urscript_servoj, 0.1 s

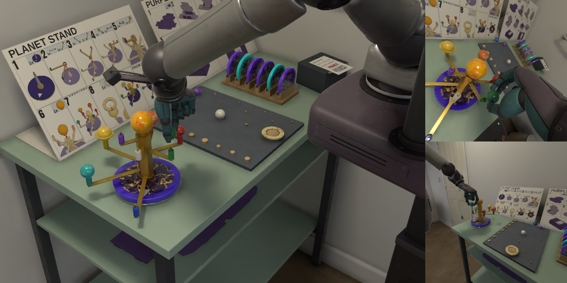R joints -93 60 -55 104 14 40 90, 409 272 180, 0 0 -100, 68 -73 0, 24, tips 15 26 125, 24 66 125, 6 65 125, -10 41 62, -22 40 57. Torso joints 863. Base. Camera -308 833 764, 60 -57 -56, -69 -72 0
servoj([-1.6210, 1.0526, -0.9536, 1.8138, 0.2467, 0.7049, 1.5674])
rq_move(190)
set_thumb([0.015, 0.026, 0.125])
set_index([0.024, 0.066, 0.125])
set_middle([0.006, 0.065, 0.125])
set_ring([-0.010, 0.041, 0.062])
set_little([-0.022, 0.040, 0.057])
set_torso([0.863])
set_base([0.000, 0.000, 0.0000])

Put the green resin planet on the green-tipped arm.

servoj([-1.6149, 1.0670, -0.9427, 1.8117, 0.2537, 0.6932, 1.5720])
rq_move(229)
set_thumb([0.015, 0.030, 0.123])
set_index([0.023, 0.064, 0.125])
set_middle([0.006, 0.063, 0.124])
set_little([-0.021, 0.040, 0.057])
